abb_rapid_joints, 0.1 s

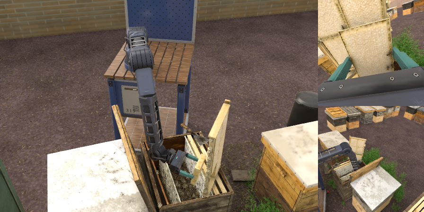R joints -16 74 6 89 -61 -69 15, 865 388 323, 25 96 -13, 96 -26 -7, 102. Camera 1926 391 1499, -79 -14 -59, -18 98 0
MoveAbsJ [-16.1,74.5,6.2,89.4,-61.3,-69.2,15.3], vmax, fine, tool0;
g_MoveTo 101.7;

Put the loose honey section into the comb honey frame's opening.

MoveAbsJ [-15.0,79.6,8.7,84.7,-60.8,-75.0,13.4], vmax, fine, tool0;
g_MoveTo 91.6;
